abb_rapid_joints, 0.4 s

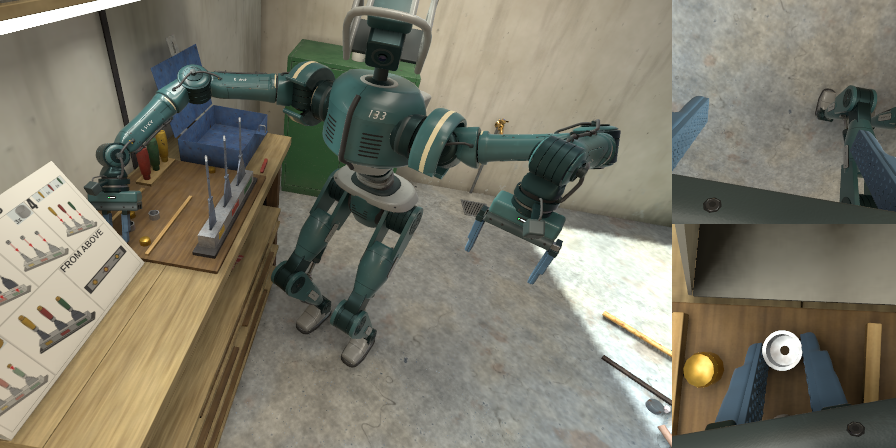R joints 93 46 -121 60 -47 44 -52, 623 -342 788, 34 36 -87, 71 -70 -1, 27. L joints 26 113 -11 108 115 -98 12, 310 471 1043, 0 0 -100, 0 -100 0, 110. Torso joints 312. Base. Camera 937 474 1481, -68 -40 -61, -59 80 13
T_ROB_R: MoveAbsJ [92.5,46.4,-121.5,59.8,-46.9,44.1,-51.5], vmax, fine, tool0;
T_ROB_R: g_MoveTo 26.9;
T_ROB_L: MoveAbsJ [25.8,112.6,-11.2,107.9,114.5,-98.4,12.4], vmax, fine, tool0;
T_ROB_L: g_MoveTo 110.0;
Set_torso [311.9];
Set_base [0.0,0.0,0.0];

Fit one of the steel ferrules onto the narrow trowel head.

T_ROB_R: MoveAbsJ [94.9,47.2,-121.9,61.4,-47.8,45.2,-49.9], vmax, fine, tool0;
T_ROB_R: g_MoveTo 0.5;
Set_base [-0.1,0.0,0.0];
